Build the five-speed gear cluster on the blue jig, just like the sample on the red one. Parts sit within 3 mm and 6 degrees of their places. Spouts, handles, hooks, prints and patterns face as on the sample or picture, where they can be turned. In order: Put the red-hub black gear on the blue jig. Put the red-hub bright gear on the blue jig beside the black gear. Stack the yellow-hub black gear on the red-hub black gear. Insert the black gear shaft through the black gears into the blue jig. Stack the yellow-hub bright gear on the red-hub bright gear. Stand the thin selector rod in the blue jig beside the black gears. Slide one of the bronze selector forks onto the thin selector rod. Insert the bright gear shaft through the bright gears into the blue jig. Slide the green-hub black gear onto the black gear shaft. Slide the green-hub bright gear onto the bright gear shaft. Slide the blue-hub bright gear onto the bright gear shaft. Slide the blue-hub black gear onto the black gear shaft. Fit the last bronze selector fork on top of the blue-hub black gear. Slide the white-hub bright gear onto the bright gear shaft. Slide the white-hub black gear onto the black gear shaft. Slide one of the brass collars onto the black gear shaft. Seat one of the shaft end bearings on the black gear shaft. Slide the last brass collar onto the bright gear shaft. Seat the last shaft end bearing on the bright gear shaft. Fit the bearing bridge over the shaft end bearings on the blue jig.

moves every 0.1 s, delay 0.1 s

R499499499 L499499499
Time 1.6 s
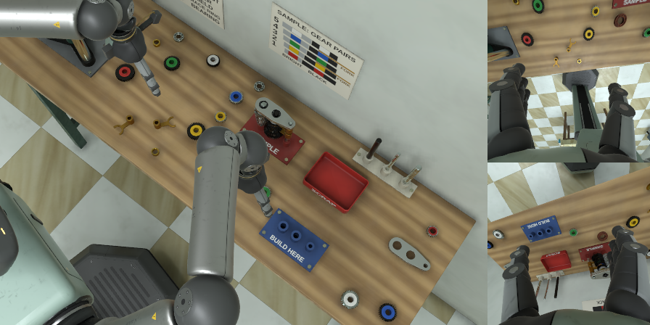C570 R501795342499600500435499576126t500425645i523574647m500574647r477574647e484711268 L437775408500600500565500424126t500576645i523426647m500426647r477426647e362702392

R499498499 L499498499
R499494499e500496502 L499494499e503495500
R499489499e501490502 L499489499e503490501
R499483499e501484502 L499483499e503484501
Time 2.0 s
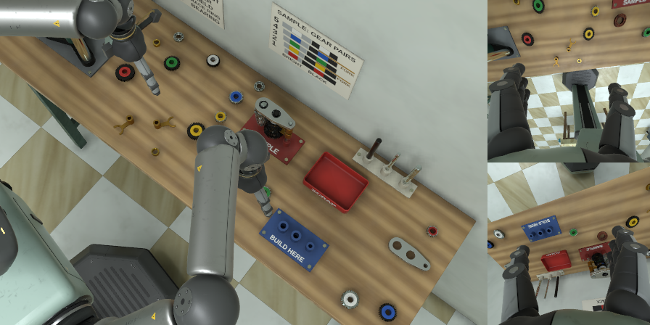C570 R501794342499600500435499576126t500425645i523574647m500574647r477574647e484710268 L437774408500600500565500424126t500576645i523426647m500426647r477426647e362702392

R499480499e500481503 L499480499e503481500
R499475499e499479503 L499475499e503478498
R499473499e498478503 L499473499e504478497
R499476499e499479503 L499476499e504479498
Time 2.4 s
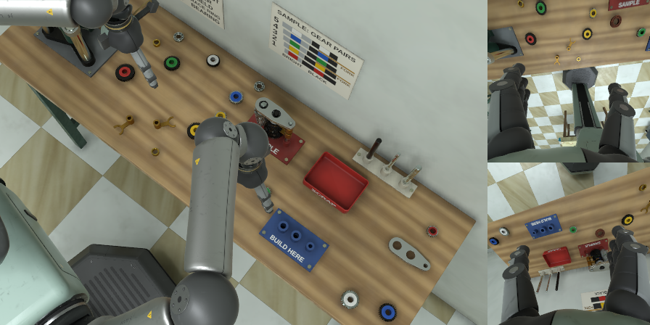C570 R501783342499600500435499576126t500425645i523574647m500574647r477574647e484699268 L437763408500600500565500424126t500576645i523426647m500426647r477426647e362691391

R499479499e500481503 L499479499e503480500
R499480499e501481503 L499479499e503481500
R500478500e500480503 L500478499e503480500
R499479499e501480503 L499479498e503480501
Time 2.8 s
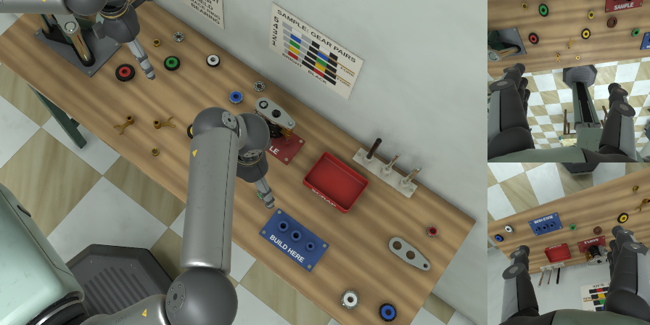C570 R501775342499600500435499576126t500425645i523574647m500574647r477574647e484693268 L437755408500600500565500424126t500576645i523426647m500426647r477426647e362684391

R499479499e501480502 L499480498e503480501
R499479499e500480502 L499479499e503480500
R499477499e499479503 L499477499e503479499
R499480499e501481503 L499479499e503481500
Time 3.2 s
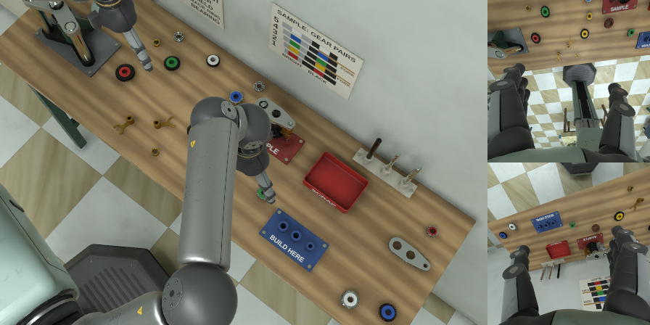C570 R501765342499600500435499576126t500425645i523574647m500574647r477574647e484683268 L437745408500600500565500424126t500576645i523426647m500426647r477426647e362675391

R499480499e501481502 L499480499e503481501
R499479499e501480502 L499479499e503480501
R499478499e500479502 L499478499e503479500
R499478499e500480503 L499478499e503480500
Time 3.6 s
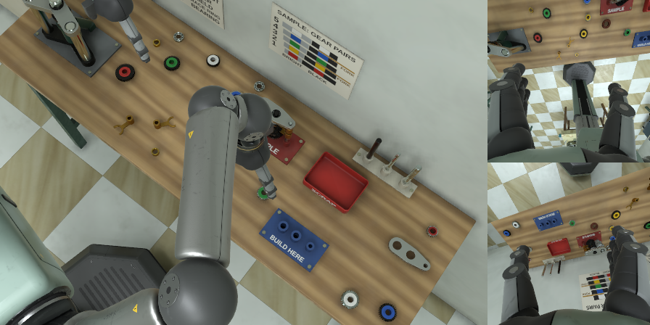C570 R501755342499600500435499576126t500425645i523574647m500574647r477574647e484672268 L437735408500600500565500424126t500576645i523426647m500426647r477426647e362663391

R499478499e500480503 L499478499e503480500
R499479499e500480503 L499479499e503480500
R499479499e500480503 L499479499e503480500
R499480499e501481502 L499480499e503481501
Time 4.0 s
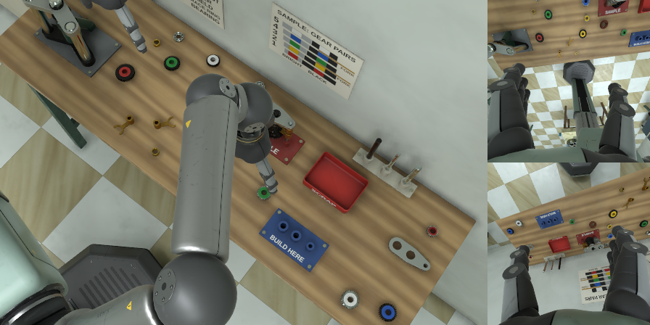C570 R501747342499600500435499576126t500425645i523574647m500574647r477574647e484665268 L437727408500600500565500424126t500576645i523426647m500426647r477426647e362656391

R499484499e503483502 L499484498e502482503
R499489499e503488502 L499490498e502487503
Re501495503 L499495499
hold
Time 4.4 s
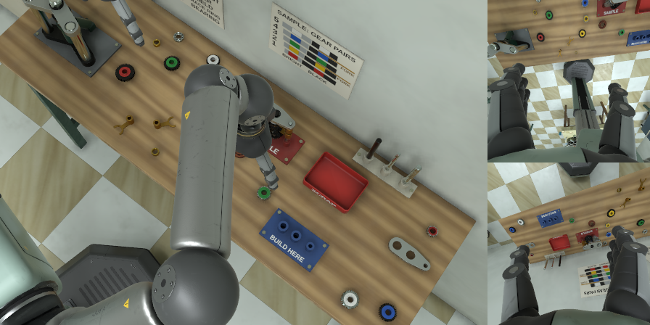C570 R501742342499600500435499576126t500425645i523574647m500574647r477574647e485658268 L437722408500600500565500424126t500576645i523426647m500426647r477426647e361649392

hold
hold
hold
B501498500
B506492500
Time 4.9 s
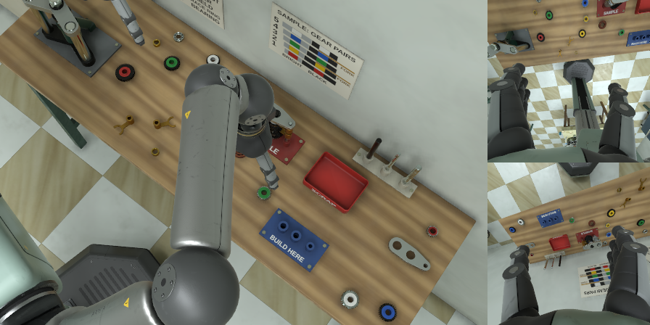C570 R501742342499600500435499576126t500425645i523574647m500574647r477574647e485657268 L437721408500600500565500424126t500576645i523426647m500426647r477426647e362648392

B513482500
B521471500
B527462501
B532456501
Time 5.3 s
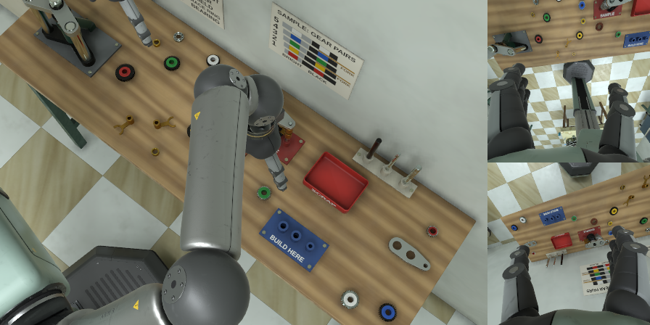C570 R507741341500600500435500576126t500425645i523574647m500574647r477574647e493657266 L443721407501600500565499424126t500576645i523426647m500426647r477426647e370649390

B535452500
B537448500
R495497499 B536449501
B534453501
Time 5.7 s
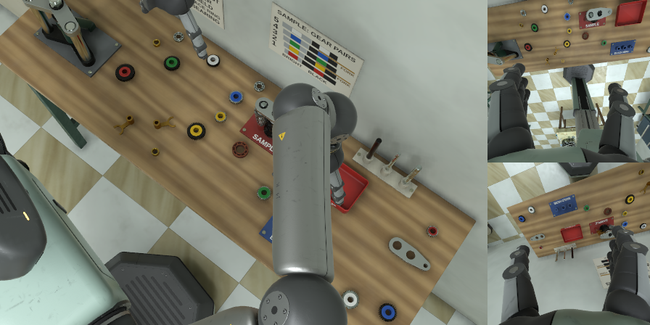C570 R535742334499600500435499576126t500425645i523574647m500574647r477574647e518657260 L470722400500600500565500424126t500576645i523426647m500426647r477426647e395648384

B530459500
B525465500
B519474500
B511484500
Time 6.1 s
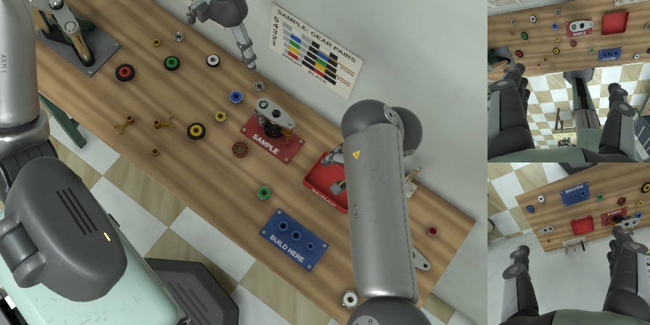C570 R557742328499600500435499576126t500425645i523574647m500574647r477574647e540657254 L492721394500600500565500424126t500576645i523426647m500426647r477426647e416648378

hold
hold
hold
hold
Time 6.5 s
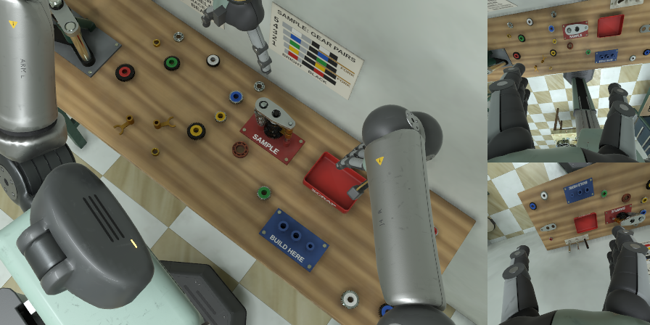C570 R560741327499600500435499576126t500425645i523574647m500574647r477574647e544657253 L496721393500600500565500424126t500576645i523426647m500426647r477426647e420648377

hold
hold
hold
hold
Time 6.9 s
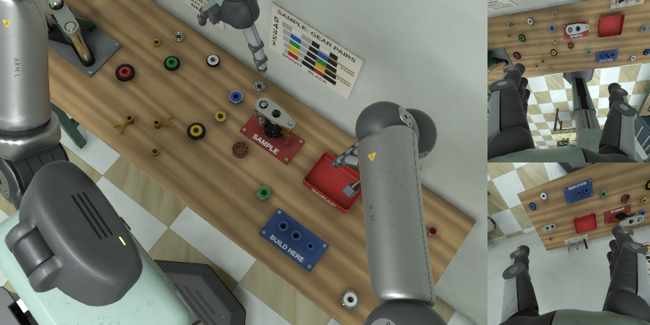C570 R560742328499600500435500576126t500425645i523574647m500574647r477574647e544657253 L496721393500600500565500424126t500576645i523426647m500426647r477426647e421648377

hold
hold
hold
L501501499
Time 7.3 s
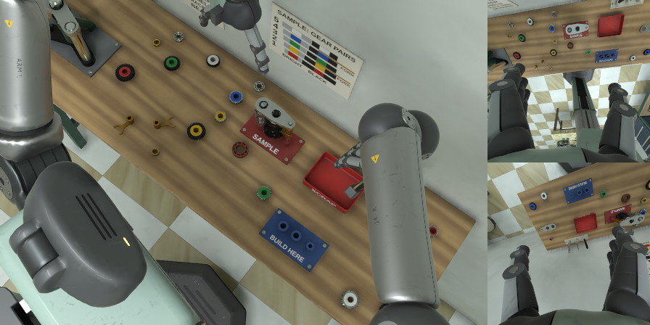C570 R560741327499600500435499576126t500425645i523574647m500574647r477574647e544657253 L496721393500600500565500424126t500576645i523426647m500426647r477426647e421648377

L502504499499498500500
L503506498498496500500
L503508498498495500500
L504511498497493499500
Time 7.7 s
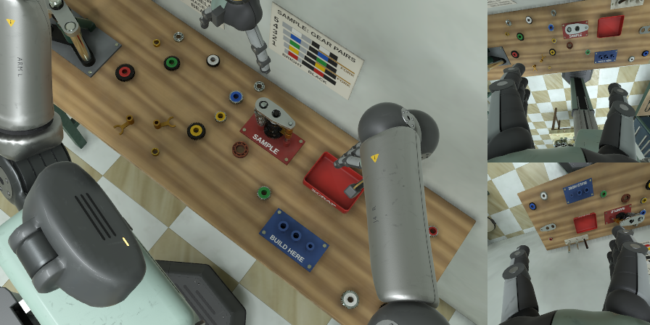C570 R561742328499600500435499576126t500425645i523574647m500574647r477574647e544657253 L497723393500600498568498426126t500576645i523426647m500426647r477426647e422650379

L504514497496491499500e507514515
L505517497496489500500e508517518
L507519497495488500500e508519518
L508522496494486500500e508521519
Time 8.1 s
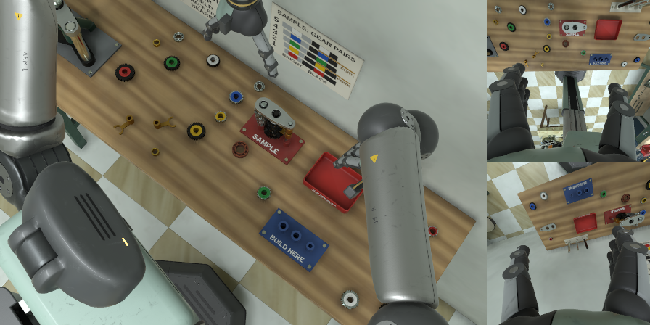C570 R560741328499600500435499576126t500425645i523574647m500574647r477574647e544657253 L499729392501600493576495435126t500576645i523426647m500426647r477426647e423655384

L507524496493484500500e507524521
L507525496493481500500e505527522
L506526497492479501500e505530522
L505528497491477502500e504533522
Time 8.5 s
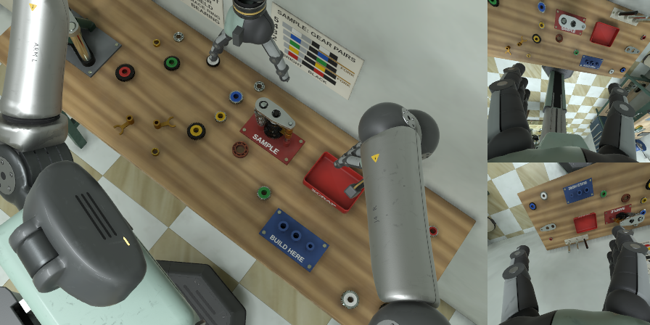C570 R561742328499600500435499576126t500425645i523574647m500574647r477574647e544657253 L504741391504598483591489460126t500576645i523426647m500426647r477426647e425668395

L505529498491476502500e502535522
L504531499490473503500e500537521
L502532501490471504500e497539520
L500532502490470505500e494542519
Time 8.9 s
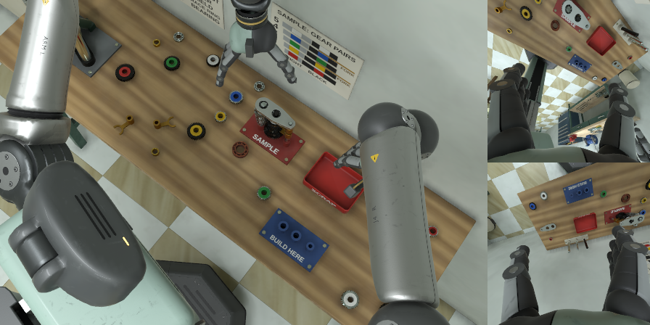C570 R560741328499600500435499576126t500425645i523574647m500574647r477574647e544657253 L506754390509595470600491499126t500576645i523426647m500426647r477426647e424684404

L498532504489468506500e492543517
L496534506488465508500e489544515
L493535508488464509500e486541512
L490536510488463510500e482541510
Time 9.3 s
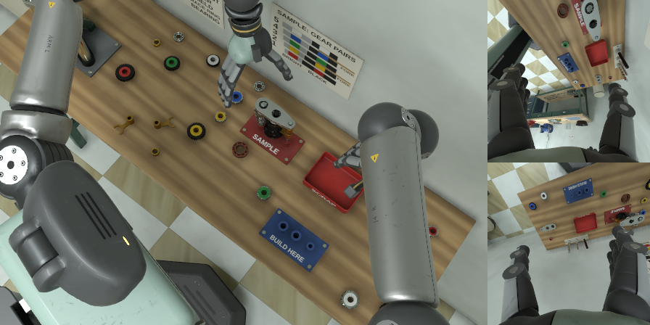C570 R560741328499600500435499576126t500425645i523574647m500574647r477574647e544657253 L505769393516591461588505548126t500576645i523426647m500426647r477426647e419702411

L486536513489462512500e482540507
L482536515489461513500e479540504
L479536517489460514500e477537502
L475536519490460515500e476531500
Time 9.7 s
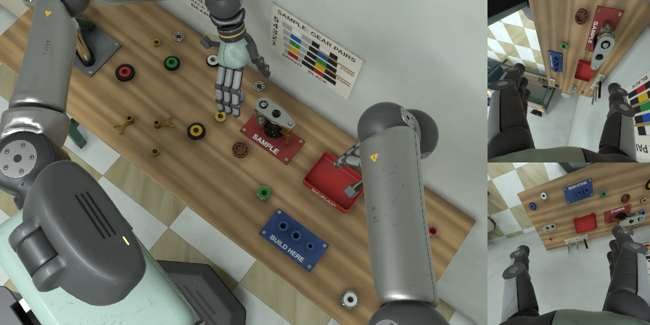C570 R560741328499600500435499576126t500425645i523574647m500574647r477574647e544657253 L501783398523587457552526581126t500576645i523426647m500426647r477426647e411715413

L471536520490460515500e472529497
R500500498 L466536521491459516500e471527496
L463534521491460516500e471523494
L460532521492460517500e472518493
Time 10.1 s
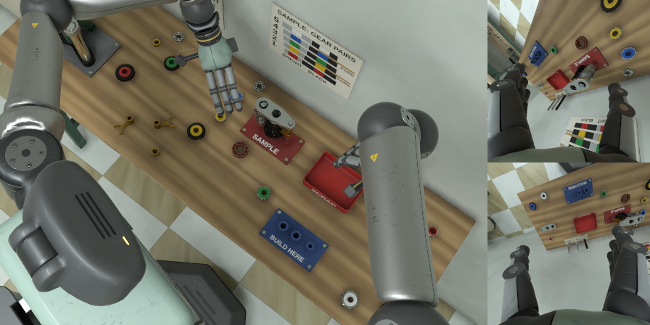C570 R560742328499600500435499576126t500425645i523574647m500574647r477574647e544657253 L488799408529587459490545589126t500576645i523426647m500426647r477426647e398728412

L457530521493462517500e473515492
L455528521495463516500e472512491
L454524520496464516500e474508491
L452521519496465516500e476505491
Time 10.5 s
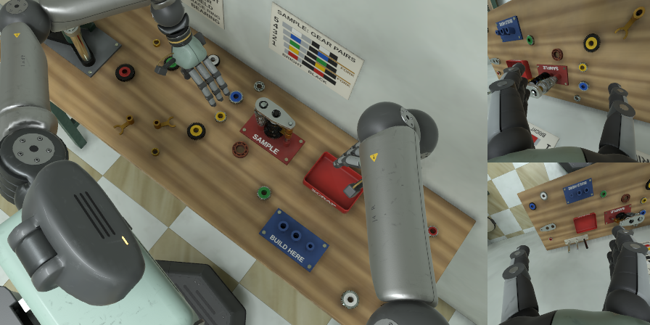C570 R560742328499600500435500576126t500425645i523574647m500574647r477574647e544657253 L470813418529590466434544560126t500576645i523426647m500426647r477426647e385734409

L452518518497467515500e478504491
L454515517499469514500e480501492
L455512516500470513500e481497493
L457509515501473512500e483496493
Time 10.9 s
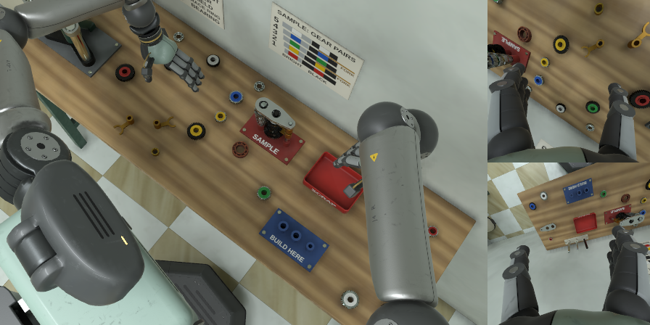C570 R560742328499600500435500576126t500425645i523574647m500574647r477574647e544657253 L449822427523594475405527516126t500576645i523426647m500426647r477426647e374735405

L459506514501475511500e486496494
L463504512502477510500e488496495
L467502510502480509500e491497496
L470501509502482508500e492497496
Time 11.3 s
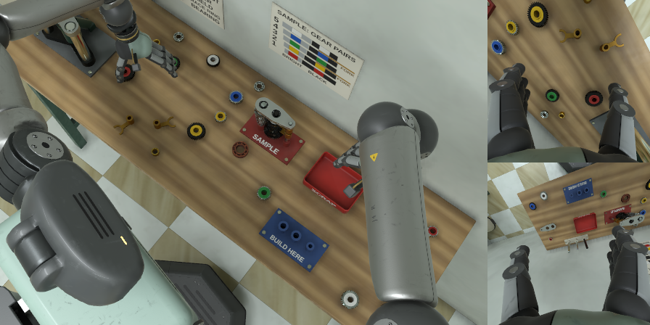C570 R560742328499600500435500576126t500425645i523574647m500574647r477574647e544657253 L432825434515597484403511479126t500576645i523426647m500426647r477426647e367733401

L475500507502485507500
L479499506502488506500
L482498504502490504500
L486498503502493503500
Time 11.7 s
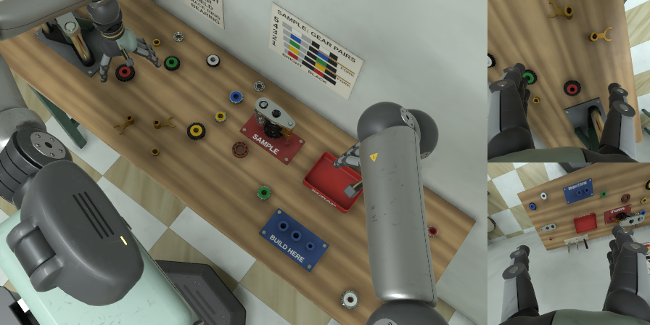C570 R560742328499600500435500576126t500425645i523574647m500574647r477574647e544657253 L420826438508599489410502456126t500576645i523426647m500426647r477426647e363730400

L492498502501496502500
L496499500501498501500
hold
hold
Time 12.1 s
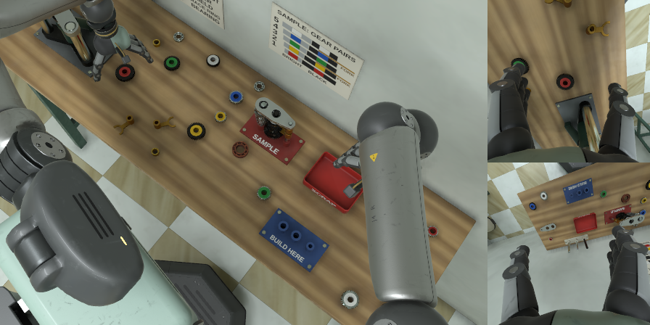C570 R560742328499600500435500576126t500425645i523574647m500574647r477574647e544657253 L416826440506599491414500450126t500576645i523426647m500426647r477426647e362728399

hold
hold
L500498498
L500497497
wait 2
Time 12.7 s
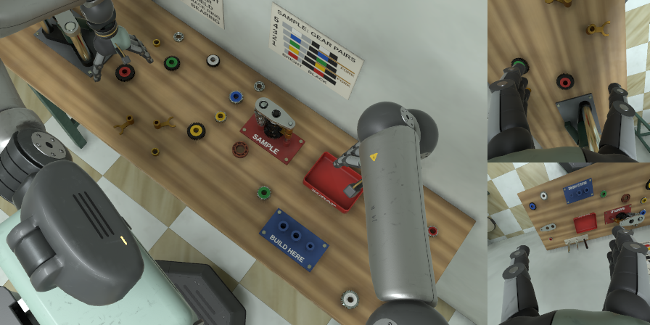C570 R560742328499600500435500576126t500425645i523574647m500574647r477574647e544657253 L416826440506599491414500450126t500576645i523426647m500426647r477426647e361728399

hold
Li500497499r500497499
Li500489495r500489495
Li500483491r500483491
Li500482489r500482489
Li500481487r500481487
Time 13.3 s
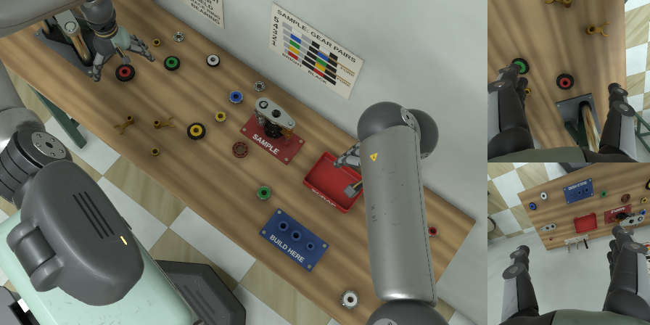C570 R560742328499600500435500576126t500425645i523574647m500574647r477574647e544657253 L416825439506599491414500450126t500576645i523417643m500426647r477417642e361728399

hold
Li500492494r500492494
hold
hold
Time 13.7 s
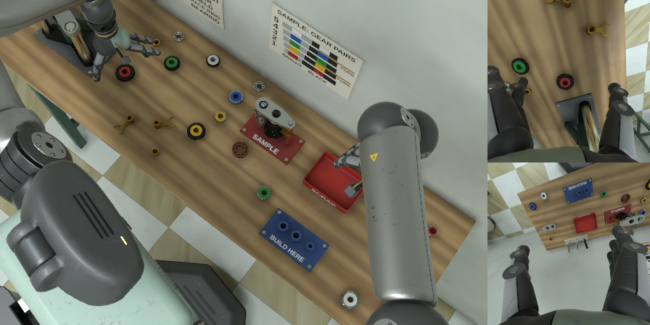C570 R560742328499600500435500576126t500425645i523574647m500574647r477574647e544657253 L416825439506599491414500450126t500576645i523397629m500426647r477397629e361728399

hold
R499501500
R498504502501501501500
R496506504502502502500
R496508505502502503500e509511504
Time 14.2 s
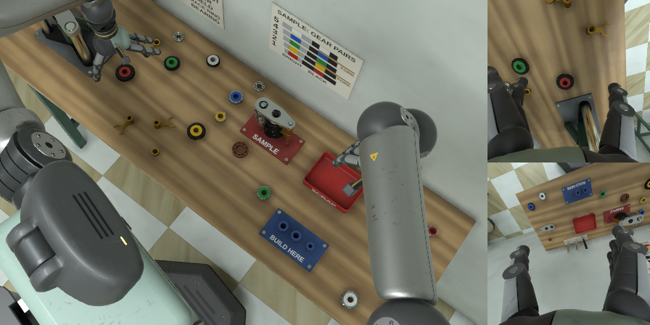C570 R560743329498600501436498577126t500425645i523574647m500574647r477574647e545658254 L416825439506599491414500450126t500576645i523397629m500426647r477397629e361728399

R495511507502502503500e512515505
R494514509503503504500e513517505
R492515511504504505500e514519504
R491516512504505506500e516522504
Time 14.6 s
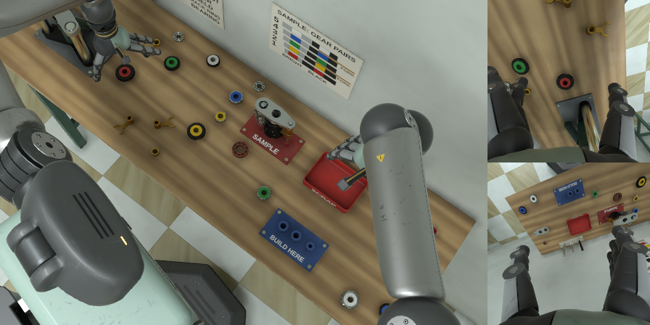C570 R557749334492600505440491580126t500425645i523574647m500574647r477574647e551666255 L416826439506599491414500450126t500576645i523397629m500426647r477397629e361728399

R491517513505507506500e517525504
R491518514505508507500e517527503 L499499498
R490519515506509508500e518531502
R491518515506510508500e518534500
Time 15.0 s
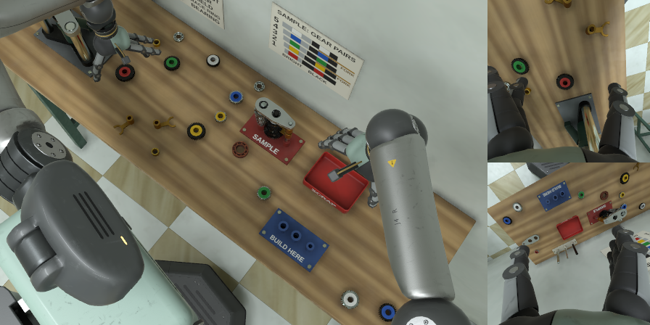C570 R552757341483598514452479585126t500425645i523574647m500574647r477574647e559677256 L416825439506599491414500450126t500576645i523397629m500426647r477397629e361728399

R492519514506512509500e518537499
R495519513506514510500e517538497
R497518513506515511500e515539495
R499518511506517512500e513542494
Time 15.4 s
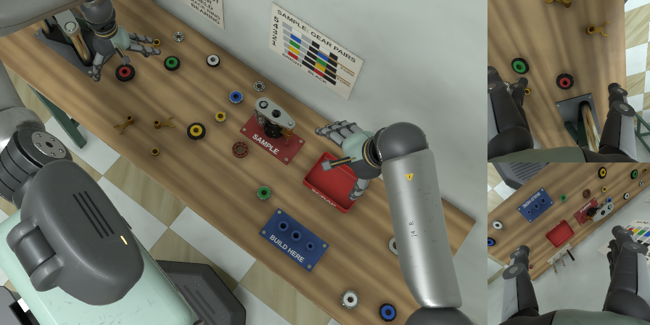C570 R550764347474593524470468590126t500425645i523574647m500574647r477574647e564689255 L416825439506599491414500450126t500576645i523397629m500426647r477397629e361728399

R502518510505519512500e512544491
R507518507504520512500e510544489
R511519505504522513500e507544486
R515520502503524513500e506544484
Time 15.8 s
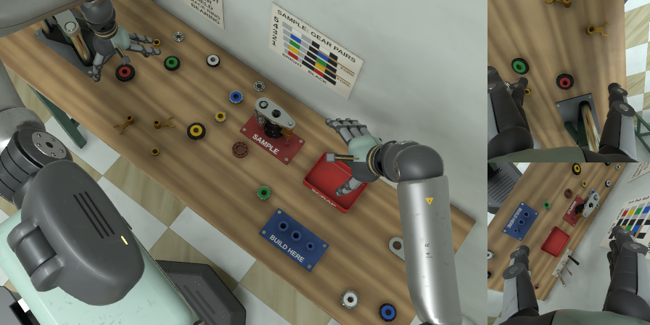C570 R552774353466585541509460591126t500425645i523574647m500574647r477574647e570712249 L416826439506599491414500450126t500576645i523397629m500426647r477397629e361728399

R520522498502525513500e502543481
R524522494501526512500e499541478
R527525489500526512500e497542478
R529525485500527512500e495538475
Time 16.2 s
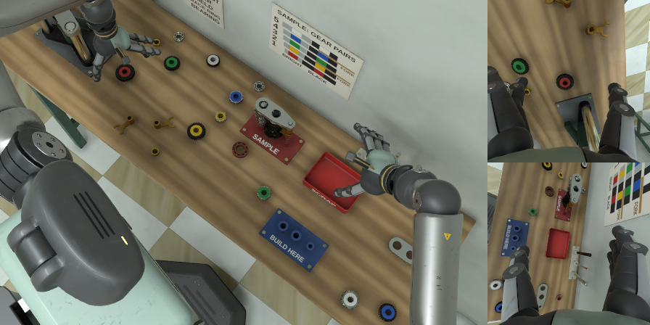C570 R561782352469579553545464581126t500425645i523574647m500574647r477574647e571726242 L416826439506599491414500450126t500576645i523397629m500426647r477397629e361728399

R532527480499528512500e493535474
R534528475498528511500e492531474
R535529470497528510500e490529474
R535530466496528510500e489525473
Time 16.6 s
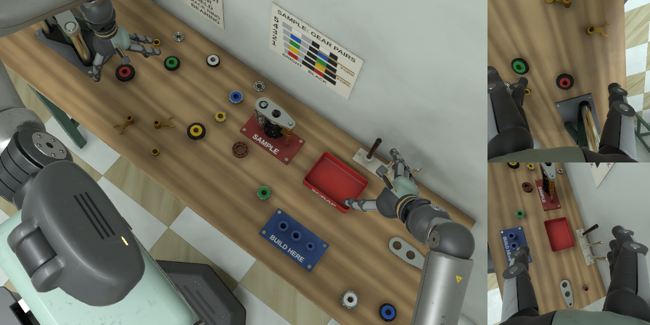C570 R575795343480576561580477555126t500425645i523574647m500574647r477574647e568741230 L416826439506599491414500450126t500576645i523397629m500426647r477397629e361728399

R534529463496526509500e489520475
R534529459496526508500e488518474
R532527457496525507500e487516474
R530526455495524506500e487513475
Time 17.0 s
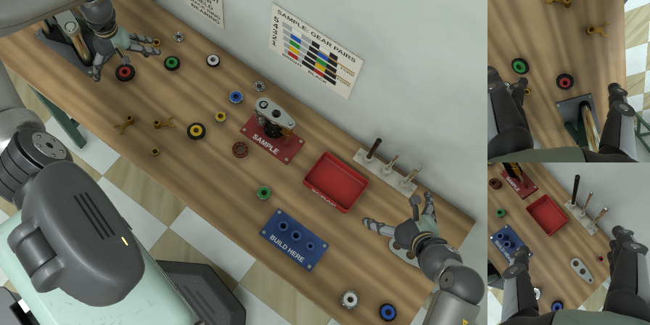C570 R591808327494579562598492520126t500425645i523574647m500574647r477574647e563750218 L416825439506599491414500450126t500576645i523397629m500426647r477397629e361728399

R527523455495523505500e488509477
R524521455495522504500e489507479
R522518456496520503500e489506480
R520516459496518502500e490504482
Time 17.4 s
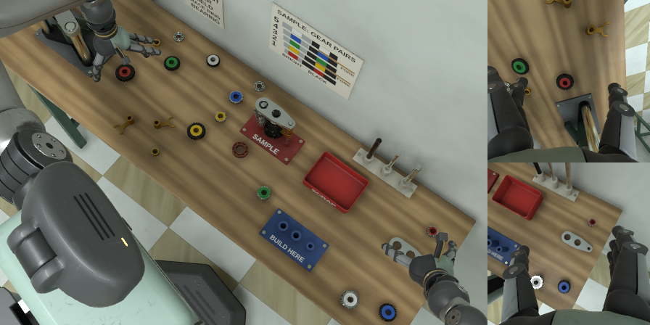C570 R603818307508583555599499486126t500425645i523574647m500574647r477574647e557755207 L416825439506599491414500450126t500576645i523397629m500426647r477397629e361728399

R518514460496516502500e492503486
R515511464496514502500e493502488
R512509467496513502500e494501490
R510507472497511501500e495500491
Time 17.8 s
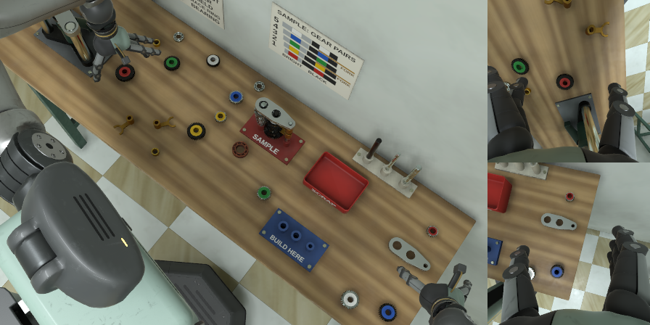C570 R612824289518587546592501461126t500425645i523574647m500574647r477574647e553756198 L416825439506599491414500450126t500576645i523397629m500426647r477397629e361728399

R508505477498509500500e495500492
R506504482498507500500e497501496
R504502487499505500500
R502501492499503500500
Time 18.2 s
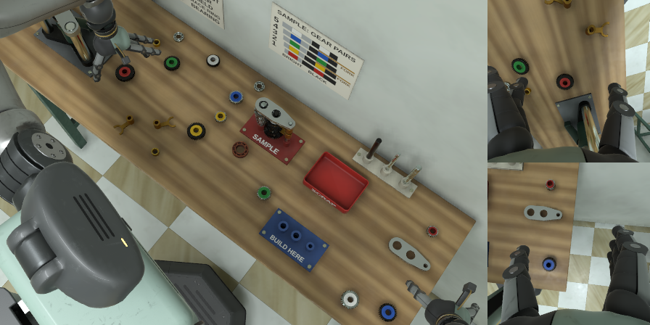C570 R615826281522588542588500452126t500425645i523574647m500574647r477574647e551755195 L416825439506599491414500450126t500576645i523397629m500426647r477397629e361728399

hold
R500499498
hold
R499499499
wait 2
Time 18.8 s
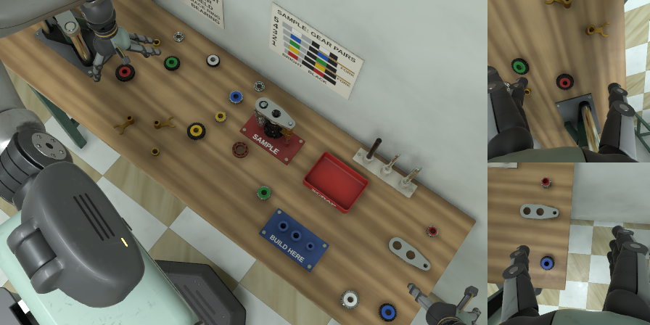C570 R615827280523588541587500451126t500425645i523574647m500574647r477574647e551755194 L416825439506599491414500450126t500576645i523397629m500426647r477397629e361728399

hold
R499499498
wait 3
Ri500501500r500501500
Ri500508497r500508497
Ri500514493r500514493
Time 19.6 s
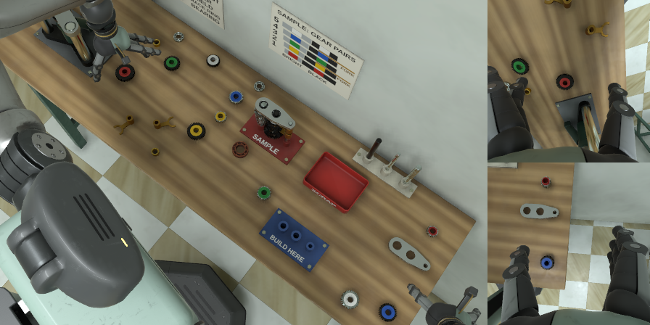C570 R615826279523588541587500451126t500425645i523576646m500574647r477576646e551755194 L416825439506599491414500450126t500576645i523397629m500426647r477397629e361728399

Ri500524485r500524485
hold
Ri500514490r500514490
Ri500507494r500507494
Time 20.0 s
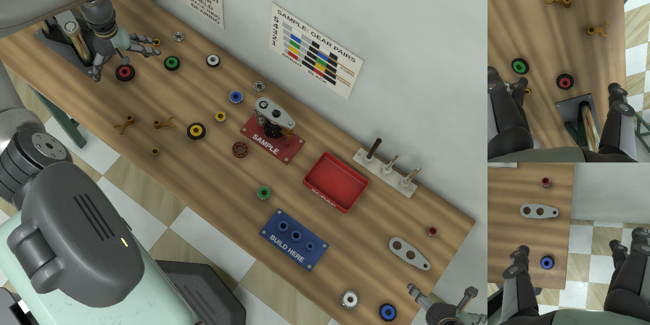C570 R615826280523588541587500451126t500425645i523597633m500574647r477597633e551755194 L416825439506599491414500450126t500576645i523397629m500426647r477397629e361728399

hold
Ri500502498r500502498
R500499500t500503500m500497500 L499500500t500497500m500503500
R500500503500502500500t500506500m500494500 L498502501t500494500m500506500
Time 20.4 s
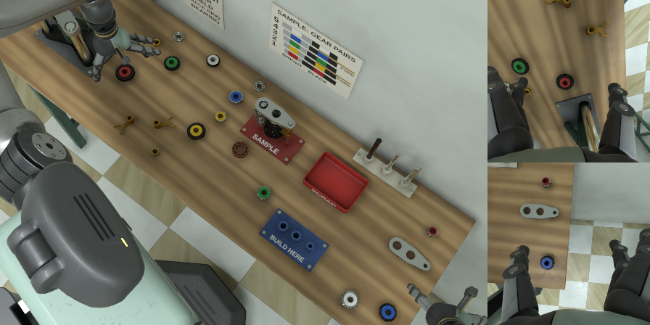C570 R615826280523588541587500451126t500424645i523602629m500574647r477602629e551755194 L416825439506599491414500450126t500575645i523397629m500426647r477397629e361728399

R500501507500503500500t500509500m500491500 L498505503t500491500m500509500
R501502510500503500500t500510500m500490500 L497507505t500490500m500510500
R502503513500503500500t500510500m500490500 L496509507t500490500m500510500
R502504515500503500500t500508500m500490500 L496511508t500492500m500511500
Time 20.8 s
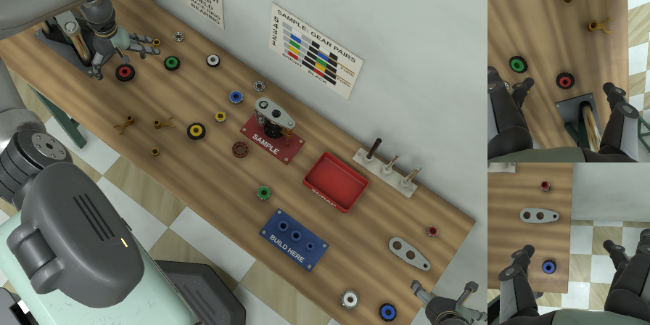C570 R616827283525588540585500447110t500435645i523602629m500562647r477602629e551757197 L415828441506599491414500450110t500565645i523397629m500437647r477397629e362729399

R503505517500504500500t500507499m500489499 L495512510t500494500m500511500
R504506520500504500500t500506499m500489499 L495514511t500494500m500511500
R504506522500503500500t500506500m500489500 L495516511t500494499m500509500
R504506522500503500500t500507500m500489500 L494517511t500493499m500504500
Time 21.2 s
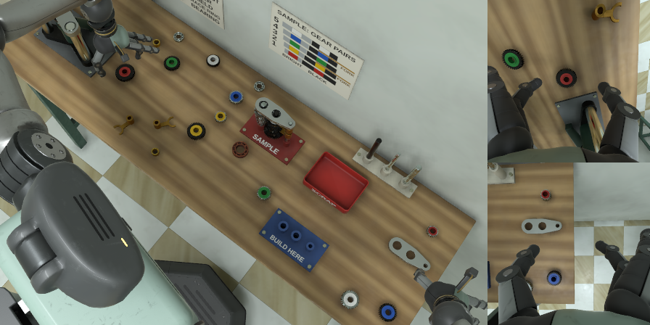C570 R618830293526589538582500442087t500444645i523602629m500548646r477602629e553762207 L413835447506599491414500450087t500556646i523397629m500452647r477397629e366735401

R504506522500503499500t500508500m500489500 L494516511t500492499m500503500
R503507522500503499500t500509500m500489500 L496516507t500496500
R504507522501504500500t500509499m500495500 L497516504t500494501i500502501m500517499r500502501
R504506521501504500500t500509499m500495500 L498515502t500501500i500500499m500501500r500500499
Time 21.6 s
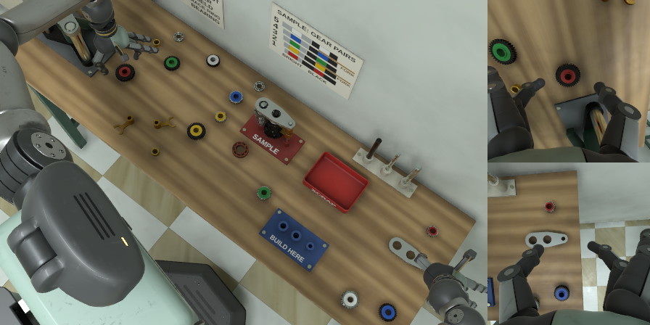C570 R619833302528589537579500439068t500451645i523602629m500537646r477602629e554765214 L411842450506599491414500450079t500551645i523397629m500454647r477397629e369739401

R504506522500503500500t500509500m500495500 L499513500t500498500i500499499r500499499
R504508522500503500500t500509500 L500511499t500496499m500494500
R504507522500503500500t500510500 L499509499t500497500m500497500
R504507521500504499500t500506499i500499501m500490498r500499501e498507527 L499507499
